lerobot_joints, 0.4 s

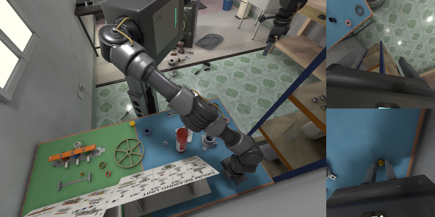R joints 69 9 -123 23 -54 22 -118, 631 -306 25, 0 0 -100, 82 -57 0, 25. L joints 117 31 -121 93 -73 22 149, 564 287 384, 0 0 -100, 0 100 0, 110. Torso joints 940. Base. Camera 475 -589 852, -34 48 -81, 86 50 -6
{"right_j1.pos": 68.6, "right_j2.pos": 9.2, "right_j3.pos": -123.1, "right_j4.pos": 22.8, "right_j5.pos": -53.9, "right_j6.pos": 22.0, "right_j7.pos": -118.2, "right_grip.pos": 23, "left_j1.pos": 117.4, "left_j2.pos": 31.2, "left_j3.pos": -121.1, "left_j4.pos": 92.9, "left_j5.pos": -72.7, "left_j6.pos": 22.4, "left_j7.pos": 148.8, "left_grip.pos": 100, "t1.pos": 939.6, "forward.pos": 0.0, "left.pos": 0.0, "turn_left.pos": 0.0}

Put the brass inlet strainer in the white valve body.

{"right_j1.pos": 68.5, "right_j2.pos": 9.0, "right_j3.pos": -123.3, "right_j4.pos": 22.5, "right_j5.pos": -53.9, "right_j6.pos": 22.3, "right_j7.pos": -118.2, "right_grip.pos": 0, "left_j1.pos": 117.4, "left_j2.pos": 31.1, "left_j3.pos": -121.1, "left_j4.pos": 92.9, "left_j5.pos": -72.7, "left_j6.pos": 22.4, "left_j7.pos": 148.8, "left_grip.pos": 100, "t1.pos": 939.6, "forward.pos": 0.0, "left.pos": 0.0, "turn_left.pos": 0.0}
